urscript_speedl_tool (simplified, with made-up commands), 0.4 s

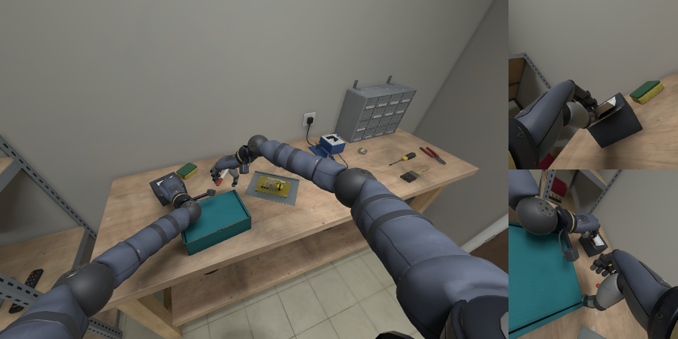R -115 523 543, -13 99 3, -96 -13 23, 55, tips 15 12 124, 21 82 125, 4 82 125, -12 82 122, -28 84 109. L -345 576 564, -49 69 54, 46 73 -51, 0, tips 15 -43 124, 21 -54 125, 4 -55 125, -13 -51 122, -28 -51 109. Base. Camera 680, 0 65 76, 100 0 0

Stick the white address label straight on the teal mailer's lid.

right: speedl(in_tool([0.030, 0.033, 0.011, 0.00, 0.00, 0.00]), a=5)
right: rq_move(109)
right: set_thumb([0.000, 0.000, 0.000])
right: set_index([0.000, 0.000, 0.000])
right: set_middle([0.000, 0.000, 0.000])
right: set_ring([0.000, 0.000, 0.000])
right: set_little([0.000, 0.000, 0.000])
left: speedl(in_tool([0.008, -0.064, -0.136, 0.05, 0.05, 0.04]), a=5)
left: rq_move(255)
left: set_thumb([0.000, 0.000, 0.000])
left: set_index([0.000, 0.000, 0.000])
left: set_middle([0.000, 0.000, 0.000])
left: set_ring([0.000, 0.000, 0.000])
left: set_little([0.000, 0.000, 0.000])
set_base([0.000, 0.000, 0.000])
